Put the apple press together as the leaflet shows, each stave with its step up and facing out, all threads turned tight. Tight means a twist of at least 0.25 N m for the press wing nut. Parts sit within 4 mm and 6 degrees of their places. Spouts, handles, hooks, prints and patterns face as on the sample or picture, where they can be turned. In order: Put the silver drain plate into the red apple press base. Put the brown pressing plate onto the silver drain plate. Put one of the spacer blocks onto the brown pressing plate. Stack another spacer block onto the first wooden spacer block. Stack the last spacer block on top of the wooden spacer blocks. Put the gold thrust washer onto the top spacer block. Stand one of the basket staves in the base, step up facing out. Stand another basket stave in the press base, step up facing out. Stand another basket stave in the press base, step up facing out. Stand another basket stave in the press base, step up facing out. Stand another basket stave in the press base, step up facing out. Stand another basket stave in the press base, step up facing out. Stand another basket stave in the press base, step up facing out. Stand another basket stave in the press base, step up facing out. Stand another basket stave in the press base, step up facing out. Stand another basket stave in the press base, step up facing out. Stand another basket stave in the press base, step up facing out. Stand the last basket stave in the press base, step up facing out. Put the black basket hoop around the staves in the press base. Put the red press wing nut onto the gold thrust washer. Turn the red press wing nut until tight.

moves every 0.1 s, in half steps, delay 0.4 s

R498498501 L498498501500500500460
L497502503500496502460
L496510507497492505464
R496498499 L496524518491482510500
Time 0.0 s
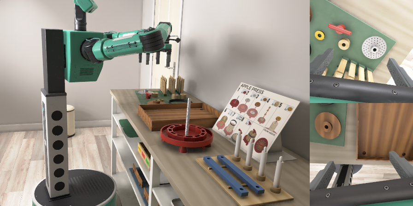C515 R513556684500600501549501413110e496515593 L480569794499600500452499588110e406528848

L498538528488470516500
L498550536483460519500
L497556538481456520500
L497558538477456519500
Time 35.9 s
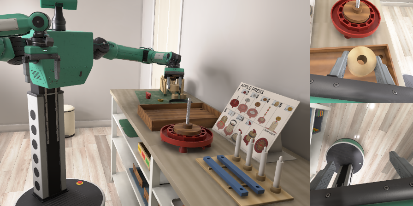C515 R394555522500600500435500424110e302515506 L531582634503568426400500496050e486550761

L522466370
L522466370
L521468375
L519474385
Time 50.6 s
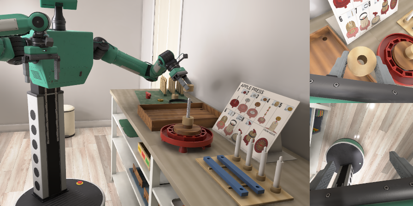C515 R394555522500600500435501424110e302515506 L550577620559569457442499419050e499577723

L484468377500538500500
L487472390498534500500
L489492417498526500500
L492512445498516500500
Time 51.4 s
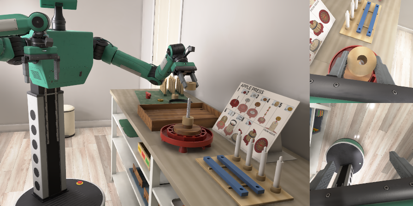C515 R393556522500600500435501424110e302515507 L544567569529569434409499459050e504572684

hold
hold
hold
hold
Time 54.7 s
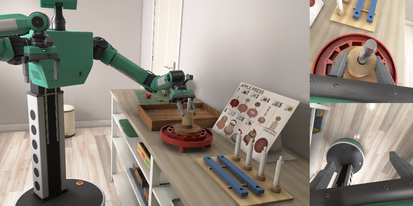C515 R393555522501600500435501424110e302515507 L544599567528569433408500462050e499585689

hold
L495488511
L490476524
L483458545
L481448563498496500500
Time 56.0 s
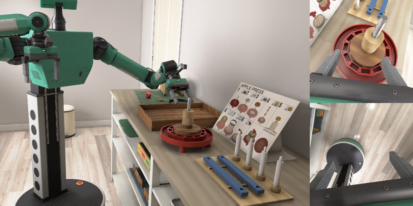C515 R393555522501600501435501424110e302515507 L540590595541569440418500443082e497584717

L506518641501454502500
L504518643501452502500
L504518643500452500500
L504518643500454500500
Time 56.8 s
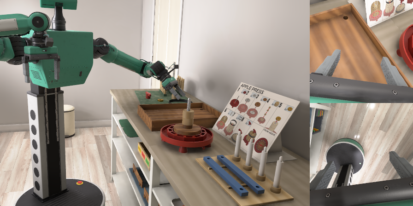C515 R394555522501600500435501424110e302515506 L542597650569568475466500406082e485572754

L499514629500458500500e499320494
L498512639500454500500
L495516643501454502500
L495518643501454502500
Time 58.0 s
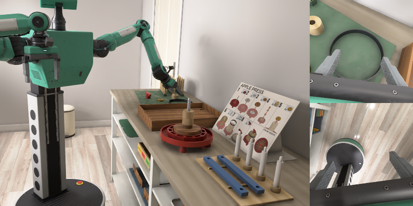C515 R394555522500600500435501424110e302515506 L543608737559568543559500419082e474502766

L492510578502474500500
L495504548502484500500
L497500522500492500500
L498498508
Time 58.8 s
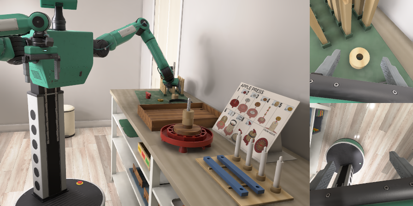C515 R394555522500600500435501424110e302515506 L541613777534568565589500454082e473500766

L497498497
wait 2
L498500501
L501506506
L505516515
L509532525
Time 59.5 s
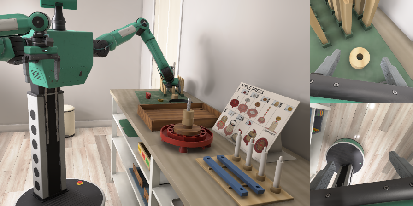C515 R394555522500600500435501424110e302515506 L541613777534568565589500454082e473500766

L512544529
L508550518
L503544507
L498532500
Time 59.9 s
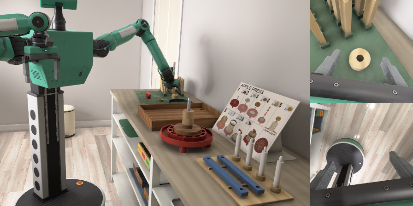C515 R394555522500600500435501424110e302515506 L542616780534568565589500454082e474504767

L496520499
hold
L498500500
hold
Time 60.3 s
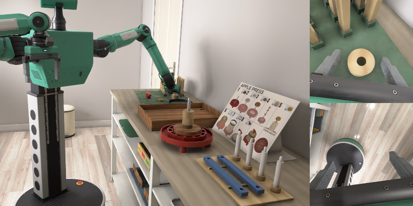C515 R394555522500600500435501424110e302515506 L544626782533568565589500454082e476512768

L498498500500500500460
L498498500500500500460
L498498501500500500460
L498496501500500500460
L498496501500500500490
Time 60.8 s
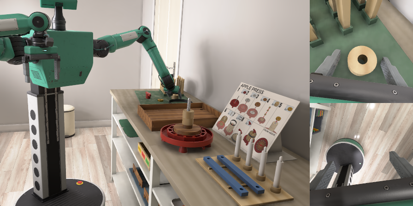C515 R394555522500600500435501424110e302515506 L544627782534568565589500454082e477514769

L498498500500500498490
L498498500500500498490
hold
hold
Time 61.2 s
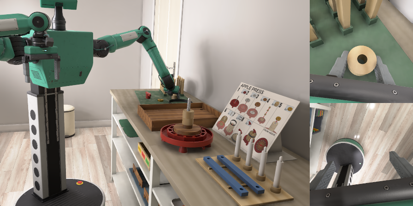C515 R394555522500600500435501424110e302515506 L544627782533568565589501454050e477514769

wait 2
L496482499
L497464497
L498446483500504500500e492454490
L499438461500510500500e491448488
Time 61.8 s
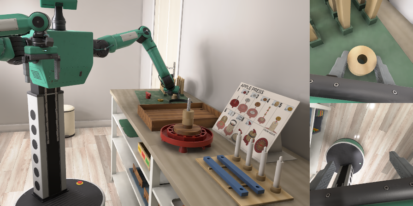C515 R394555522500600500435501424110e302515506 L544627782534568565589500454050e477514769

L501444424500522500500
L504456394500530500500
L505464374500536500500
L505464366498538500500
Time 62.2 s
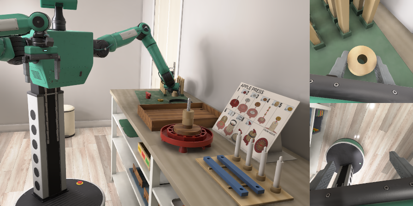C515 R394555522500600500435500424110e302515506 L544620780535568564588500452050e475508768

L503464363498540500500e505504497
L504464361500540498500e511512496
L504464361500540498500
L504464361498540500500
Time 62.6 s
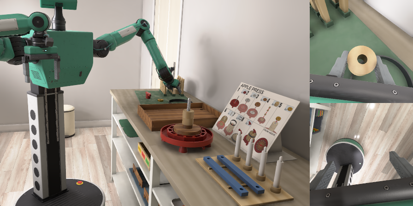C515 R394555522500600500435501424110e302515506 L545611757548568555575500434050e474502766

L502464361498540500500
L501464363498540500500
L502466367498538500500e524586504
L503468373500536498500
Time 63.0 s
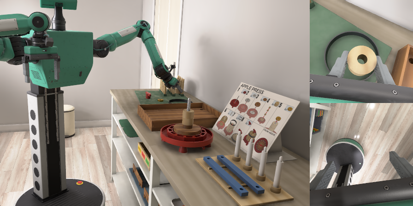C515 R394555522500600500435501424110e302515506 L546604727562568539553500415050e475504766

L501472389500532498500
L500474405499528498500e504694493
L500474412498526500500
L500470395499530498500
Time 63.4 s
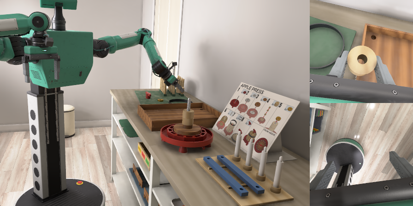C515 R394555522500600500435501424110e302515506 L546597698570568520528500404050e479517767

L499468374499536498500
L498464360500540498500
L499462356500540500500
L498464358498540500500
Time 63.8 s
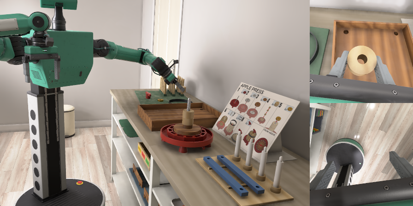C515 R394555523500600500435501424110e302515506 L547592678573569505507499400050e481553766

L496464359498540500500
L495462363498540500500
L495462361498540500500
L495464361498540500500
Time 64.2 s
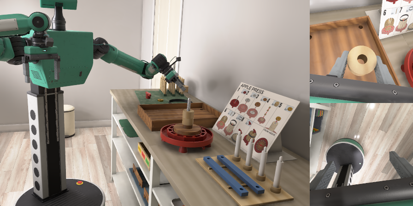C515 R394555522500600500435501424110e302515506 L547584644570569482476499403050e491577740

L493464363498540500500
L495464363498540500500
L495466365498540500500
L494466369498538500500
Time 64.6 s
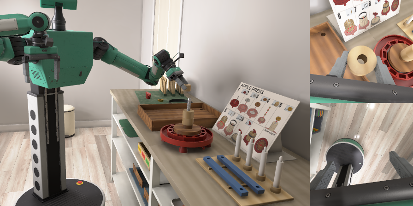C515 R394555522500600500435501424110e302515506 L546577614562569463449499414050e499581717

L494468377498534500500
L495482398498528500500
L498504428500522502500
L501522461500514502500
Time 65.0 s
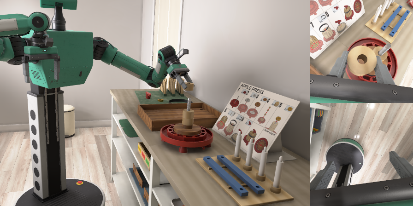C515 R394555522500600500435501424110e302515506 L545570589551568448429499430050e502579700

L501532486
L500528500
L501514504498500500500
hold
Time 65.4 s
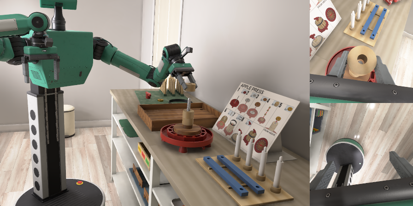C515 R393556522501600500435501424110e302515507 L544568568540569439417499445050e503574682

hold
hold
hold
hold
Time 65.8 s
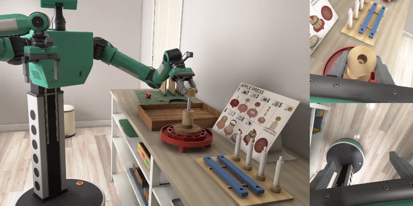C515 R393555522501600500435501424110e302515507 L544573567539568438416499446050e502576682

L499498506
hold
L499498506
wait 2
L500506500502500500500
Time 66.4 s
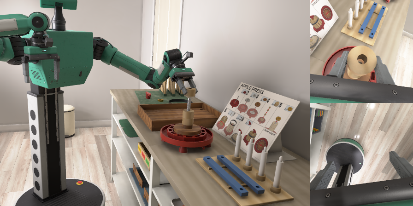C515 R393556522501600500435501424110e302515507 L544573568539568438416498446050e502577682

L500514498
L500518500
L500520502500500498500
L500522502
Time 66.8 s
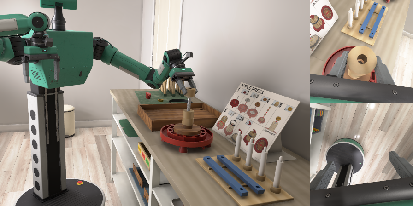C515 R393555522501600500435501424110e302515507 L544573568539568438416498446050e502577683

L500528502
L500542502
L499552504
L499546504
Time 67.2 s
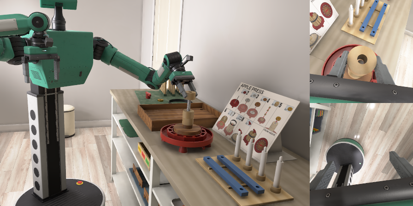C515 R393556522501600500435501424110e302515506 L544577567539569439416500446050e502578683

L499534504
L500520502
L500514502
hold
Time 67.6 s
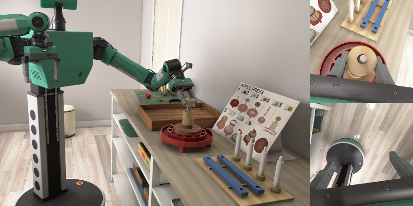C515 R393556522501600500435501424110e302515507 L544588567539569439416500446050e500583685

hold
hold
L500500502500500502531
hold
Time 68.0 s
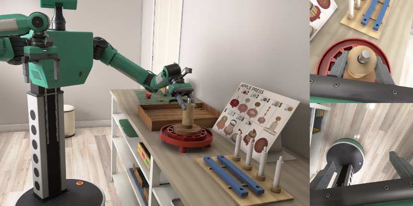C515 R393555522501600500435501424110e302515507 L544591567539569439416500446050e499584685

hold
hold
hold
hold
hold
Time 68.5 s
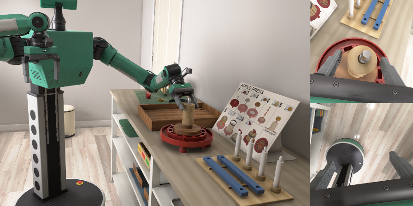C515 R394556522500600500435501424110e302515507 L544592567539569439416499446081e499584685

L493488511
L486476523
L475458544
L467448562502500500493
L468462583505500503500
L474488601509500506500
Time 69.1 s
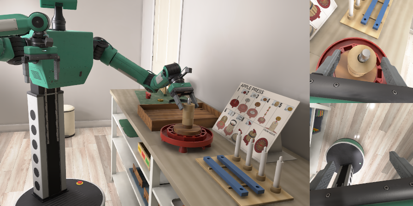C515 R394556522500600501435501424110e302515506 L543589569539569439416499446081e499584687

L480512621512500509500
L482522631514500509500
L482528638514500509500
L480528637514500509500
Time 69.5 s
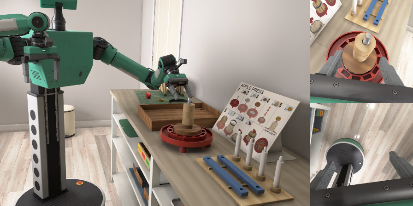C515 R393555522501600501435501424110e302515507 L537582582538571441416499446074e501582696

L480528637516500510500
L480528637516500510500
L480528637516500512500
L482528638516500512500
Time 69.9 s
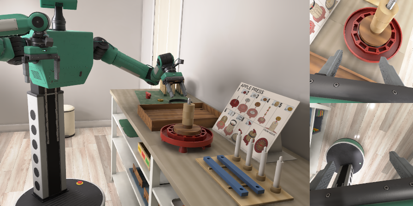C515 R394555522501600501435501424110e302515506 L534587609534578447416499445074e499579719

L482528638516500510500
L480526637514500509500
L480524631514500509500
L481522625514500509500e447312551
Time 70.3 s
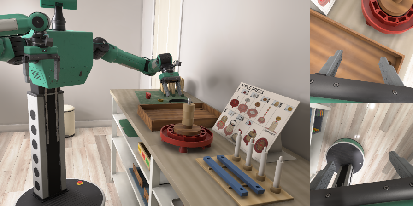C515 R394555522501600500435501424110e302515506 L530592638528586456416499445074e492569746

L481522625514500509500
L482524631514500509500
L481524635516500510500
L480524637516500510500
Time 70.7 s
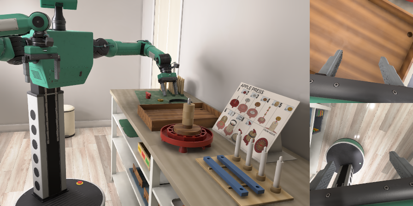C515 R394555523500600500435501424110e302515506 L527598666522591466416499445074e481537768

L480524637516500510500
L481526635514500509500
L481526635514500509500
L481524635516500510500
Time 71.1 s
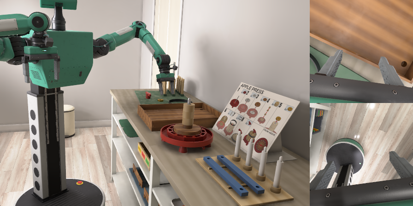C515 R394555522500600500435501424110e302515506 L523604697515596477416500445074e466501772

L481524635516500510500
L481524633516500510500
L481522625515500508500
L482518611513500507500
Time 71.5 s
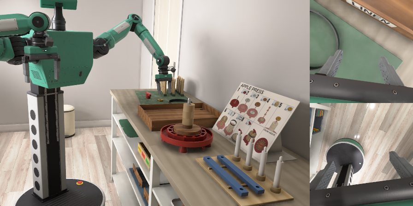C515 R394555522500600500435501424110e302515506 L519609725508599487417499445074e458493773

L487514581509500506500
L492508552507500504500
L494502525
hold
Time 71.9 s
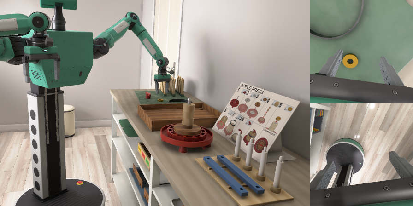C515 R394555522500600500435501424110e302515506 L515614751502600496417500445074e454491774

L498498501
hold
hold
hold
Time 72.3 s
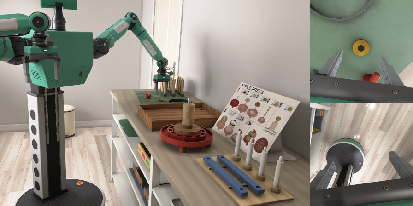C515 R394555522500600500435501424110e302515506 L515615759500600500417500445074e454491775

L497498497
L497498495
hold
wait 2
L498506501
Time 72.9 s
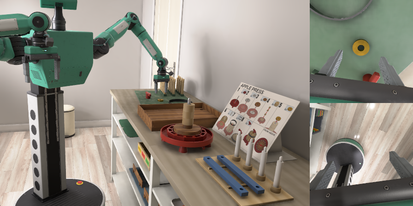C515 R394555522500600500435501424110e302515506 L514615758500600500417500445074e454491775

L498520501
L497540503500498500500
L497552505
L497552503
L497542503
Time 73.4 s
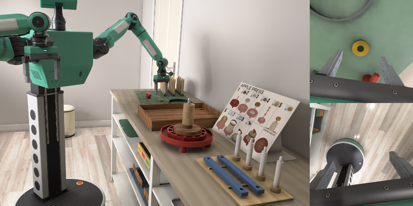C515 R394555522500600500435501424110e302515506 L514617758500600500417500445074e454492775

L498528501
L498516500
L498506500
hold
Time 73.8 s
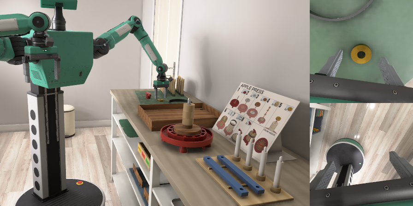C515 R394555522500600500435501424110e302515506 L514627759500600500417500444074e459497775

hold
L498498501500500500460
L498498501500500500460
L498498500500500500460
